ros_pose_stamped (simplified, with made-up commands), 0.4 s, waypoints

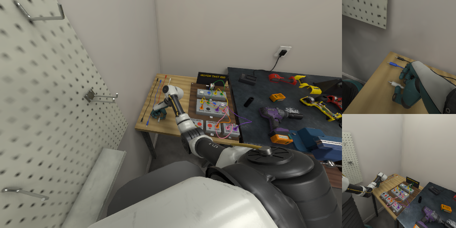R 499 -114 11, -34 20 -92, 52 85 0, 10, tips 17 29 107, 18 65 108, 6 44 74, -10 40 67, -21 39 59. Base. Head -22 53. Camera 63 -31 666, 55 -22 -81, -37 -93 0
pose: {position: {x: 0.4994, y: -0.1136, z: 0.0105}, orientation: {x: -0.265, y: -0.943, z: -0.053, w: 0.194}}
gripper: {position: 0.0103}
thumb: {thumb_x: 0.0172, thumb_y: 0.0292, thumb_z: 0.1066}
index: {index_x: 0.0176, index_y: 0.0650, index_z: 0.1076}
middle: {middle_x: 0.0059, middle_y: 0.0440, middle_z: 0.0744}
ring: {ring_x: -0.0098, ring_y: 0.0399, ring_z: 0.0666}
little: {little_x: -0.0213, little_y: 0.0394, little_z: 0.0592}
base: {forward: 0.0000, left: 0.0000, turn_left: 0.000}
head: {pan: -0.382, tilt: 0.931}

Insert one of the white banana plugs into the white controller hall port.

pose: {position: {x: 0.4981, y: -0.1156, z: -0.0051}, orientation: {x: -0.265, y: -0.943, z: -0.053, w: 0.194}}
gripper: {position: 0.0104}
thumb: {thumb_x: 0.0172, thumb_y: 0.0291, thumb_z: 0.1066}
index: {index_x: 0.0178, index_y: 0.0651, index_z: 0.1073}
middle: {middle_x: 0.0057, middle_y: 0.0436, middle_z: 0.0744}
ring: {ring_x: -0.0098, ring_y: 0.0399, ring_z: 0.0664}
little: {little_x: -0.0215, little_y: 0.0396, little_z: 0.0585}
base: {forward: 0.0000, left: -0.0001, turn_left: 0.000}
